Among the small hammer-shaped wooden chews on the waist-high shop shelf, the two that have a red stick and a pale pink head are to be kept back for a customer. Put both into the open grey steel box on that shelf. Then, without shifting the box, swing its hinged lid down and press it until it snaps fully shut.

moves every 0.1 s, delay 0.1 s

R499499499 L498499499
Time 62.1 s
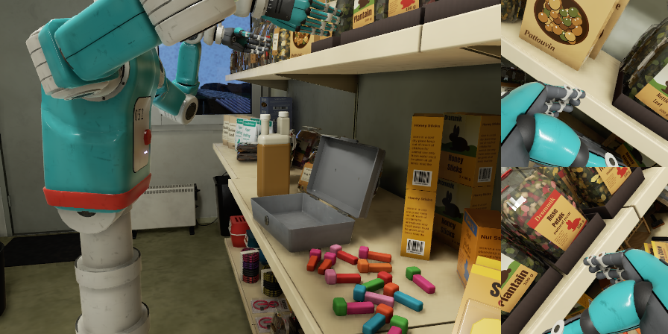C512 R527470406569507572568526432063t510492581i514569582m503570583r492570580l481569568e484476345 L506470483579519442443490418064t510508581i514431582m503430583r492430580l481431568e452510502

Rm500499500
R498500499i499500500m500487499r500493501l500499501
Ri497500500m500471490r500472496l501484505
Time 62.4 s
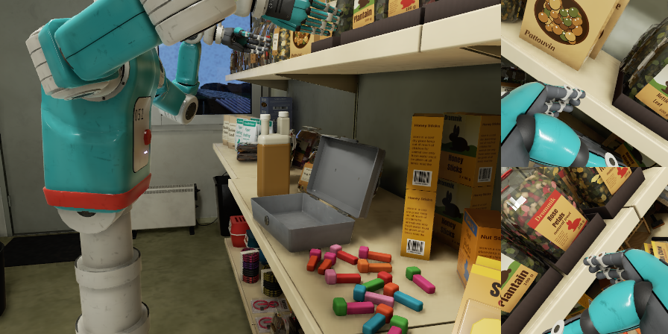C512 R527470407569507572568526432063t510492581i514569582m503566583r492569581l481568568e484476345 L506470483579519442443490418064t510508581i514431582m503430583r492430580l481431568e452510502

Ri496500500m501464475r501461481l504464497
Rm502473472r502466465l505459479
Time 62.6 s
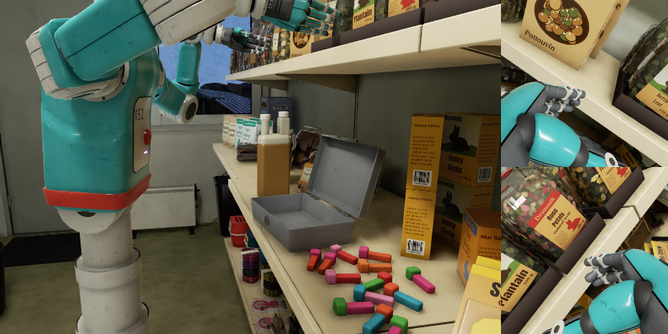C512 R527470406569507572568526432053t510492581i511569582m503541572r492543576l483551572e484476345 L506470483579519442443490418064t510508581i514431582m503430583r492430580l481431568e452510502

Rm501488479r501484468l503474470
Rr501496482l501492476
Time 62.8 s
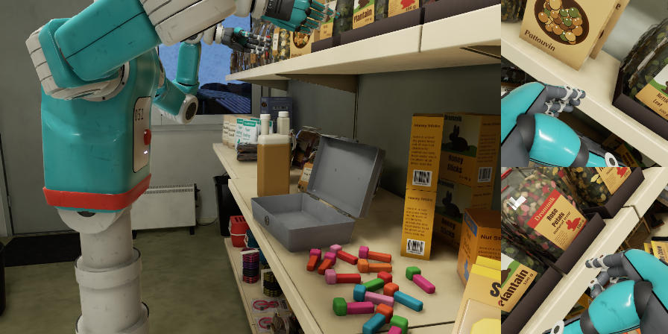C512 R527470406569507572568526432047t510492581i510569582m504530557r493527555l486527558e484476345 L506470483579519442443490418064t510508581i514431582m503430583r492430580l481431568e452510502

Rm500499495l500501488
Rm500500497l500500497
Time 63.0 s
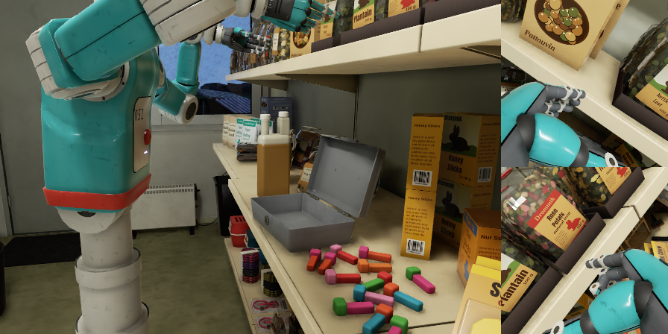C512 R527470406569507572568526432047t510492581i510569582m504529552r493526545l486525543e484476345 L506470483579519442443490418064t510508581i514431582m503430583r492430580l481431568e452510502

R499501499r500500499l500501498 L499502499
R499507499e504515501 L499507499e503509499
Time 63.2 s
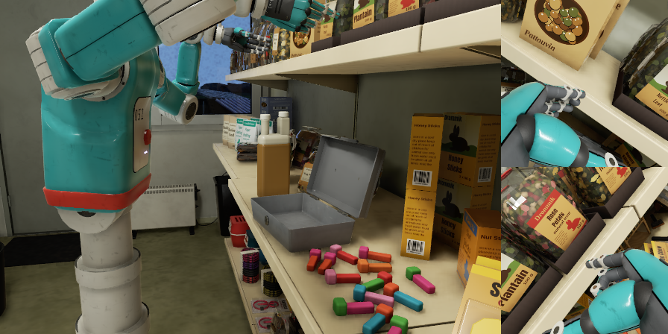C512 R527470406569507572568526432047t510492581i510569582m504529550r494526544l486525541e484476345 L506470483579519442443490418064t510508581i514431582m503430583r492430580l481431568e452510502

R499514498e506526502 L499514499e506516499
R500521498e506531502 L500520498e506522499
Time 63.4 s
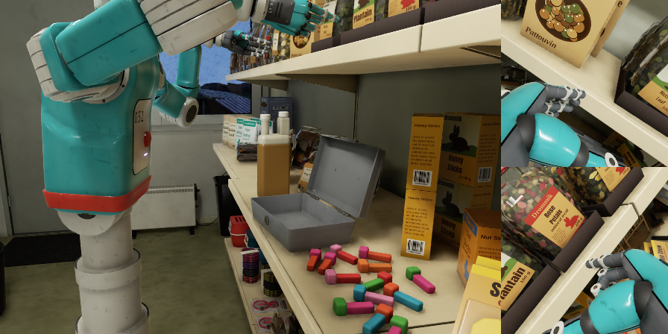C512 R527473406569507572568526432047t510492581i510569582m504529549r494526544l486526540e485482346 L506474483579519442443490418064t510508581i514431582m503430583r492430580l481431568e453514502

R499526499e506533502 L499525499e505527497
R498526499e506532502 L498526499e505529496
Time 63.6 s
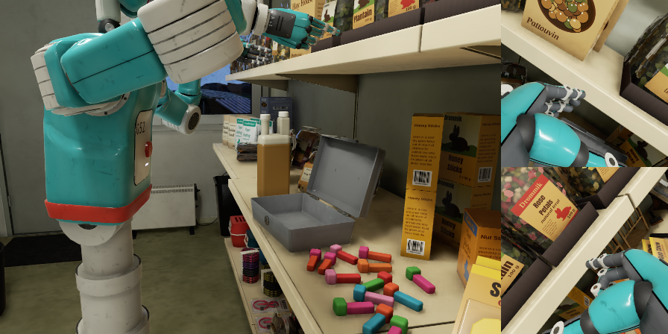C512 R527479406569507572568526432047t510492581i510569582m504529549r493526543l486526540e486489346 L507479483579519442443490418064t510508581i514431582m503430583r492430580l481431568e454520501

R498522499e505528502 L498523499e504525498
R499521499e504527502 L498521499e504522499
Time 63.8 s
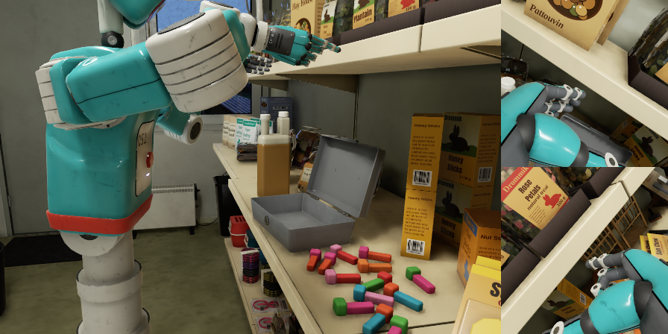C512 R527483406569507572568526432047t510492581i510569582m504529549r493526543l486526540e487492346 L506484483580519442443490418064t510508581i514431582m503430583r492430580l481431568e455524500

R499521499e504526502 L498520499e504521500
R499521499e504526502 L499521498e504522500
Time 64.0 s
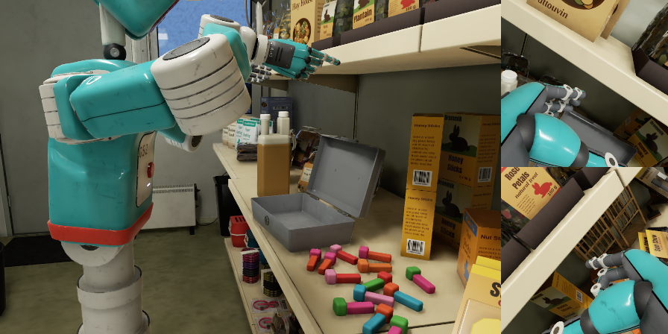C512 R527489406569507572568526432047t510492581i510569582m504529549r493526543l486526540e488501347 L506489483580519442443490418064t510508581i514431582m503430583r492430580l481431568e456531500

R498522499e504527502 L499522498e504523499
R498521499e504526502 L498521499e504522499
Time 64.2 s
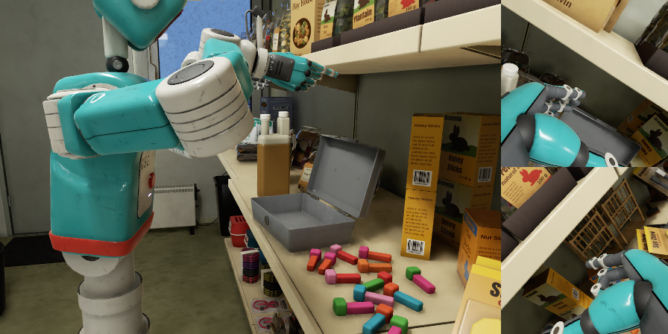C512 R527493406569507572568526432047t510492581i510569582m504529549r493526543l486526540e489503347 L507493483580519442443490418064t510508581i514431582m503430583r492430580l481431568e456534500

R498520499e504525502 L498519499e504521500
R498518499e505524502 L498518499e504519501
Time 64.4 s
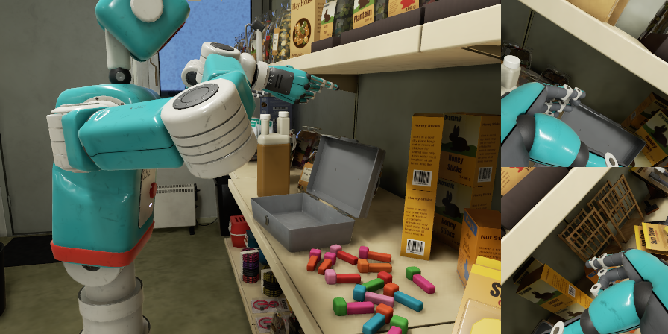C512 R527497406569507572568526432047t510492581i510569582m504529549r493526543l486526540e490509347 L506498483579519442443490418064t510508581i514431582m503430583r492430580l481431568e457539500

R498513499e505522503 L498514499e503514503
R498506499e503514503 L498506499e503507502
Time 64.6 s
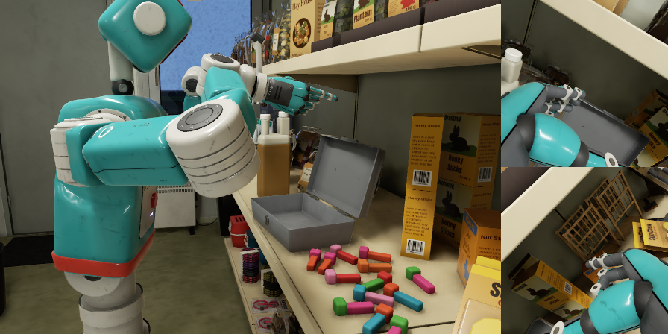C512 R527501406569507572568526432047t510492581i510569582m504529549r493526543l486526540e490514347 L506502483580519442443490418064t510508581i514431582m503430583r492430580l481431568e458543500

L498501499
hold
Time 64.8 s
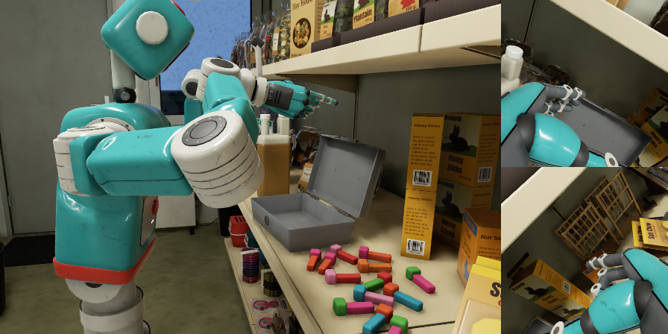C512 R527502406569507572568526432047t510492581i510569582m504529549r493526543l486526540e491517348 L506503483580519442443490418064t510508581i514431582m503430583r492430580l481431568e459544501

hold
hold
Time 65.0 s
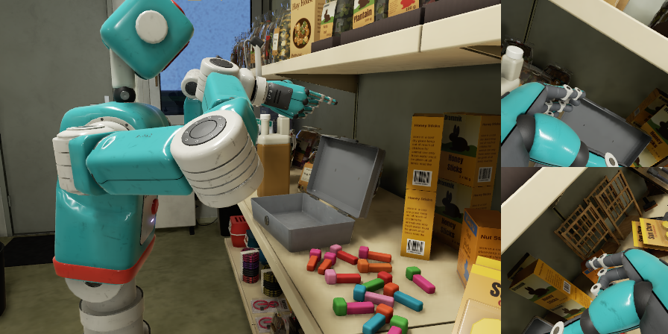C512 R527502406569507572568526432047t510492581i510569582m504529549r493526543l486526540e491517348 L506503483580519442443490418064t510508581i514431582m503430583r492430580l481431568e459545501

R503510498498502503500t500509501i500494501
R507521496496504507500t500514501i500488501
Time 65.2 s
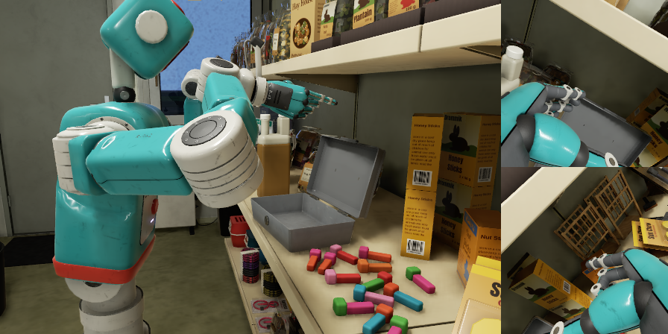C512 R527502406569507572568526431046t510493581i510569582m504529549r493526543l486526540e491517348 L506503483580519442443490418064t510508581i514431582m503430583r492430580l481431568e459545500

R510529494495505510500t500513500i500487500
R513534493494505512500t500504500i500496500
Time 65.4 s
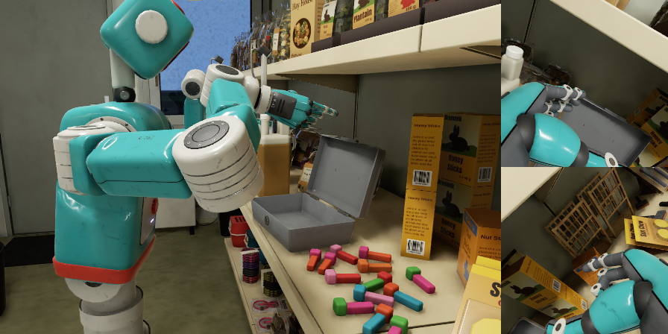C512 R529508406571514569564528428032t510502582i510560583m504529549r493526543l486526540e492519348 L506503483580519442443490418064t510508581i514431582m503430583r492430580l481431568e459545500

R515539490493505513500t501518498i502482498m500500498r500501499l501500499
R515541488493505514500t500501500i500497500m500499500r500501500l501500500
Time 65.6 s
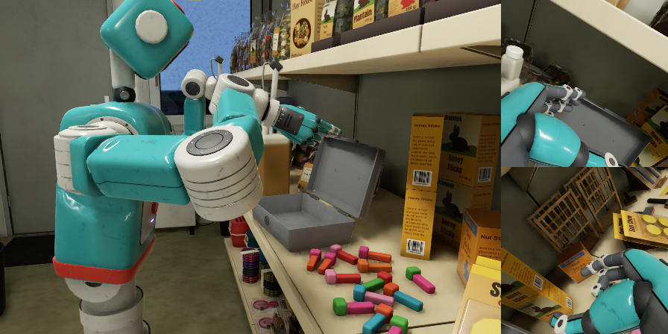C512 R533516404572524565558530424027t510506582i510557583m504529549r493526543l486526540e492521348 L506503483580519442443490418064t510508581i514431582m503430583r492430580l481431568e459545500

R513540486493505515500t500501500
R510538486492505515500m500500501r500500501
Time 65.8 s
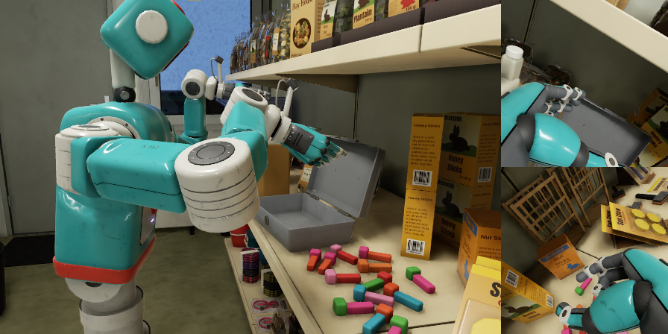C512 R537528400571538560550532420019t510510582i510551583m504528549r494527543l486526539e491525347 L506503483580519442443490418064t510508581i514431582m503430583r492430580l481431568e459545500

R503532490492506514500
R496526495492507513500t500499500e505500508
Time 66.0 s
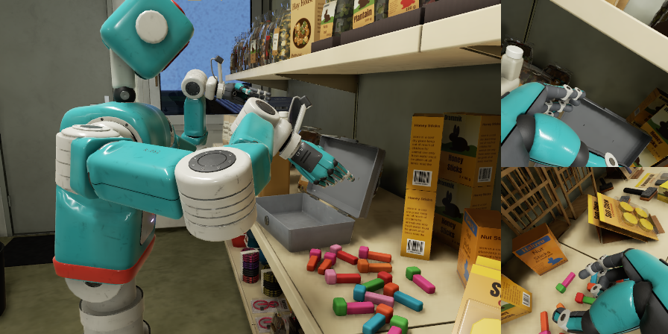C512 R538534398569547556545532417021t510509582i510553583m504528549r494527544l486526540e491526347 L506503483580519442443490418064t510508581i514431582m503430583r492430580l481431568e459545500

R492522500492508513500e507494511
R490518502492509513500e509491517
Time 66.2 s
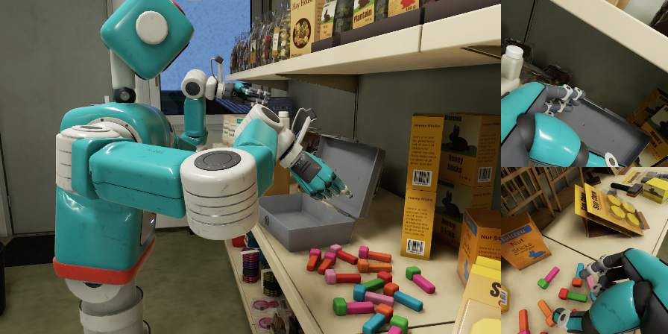C512 R537541398566559547535531412022t510509582i510553583m504529549r494527544l486526540e493526350 L506503483579519442443490418064t510508581i514431582m503430583r492430580l481431568e459545501

R488517503491510513500e509491518
R486516504491510512500e509493520
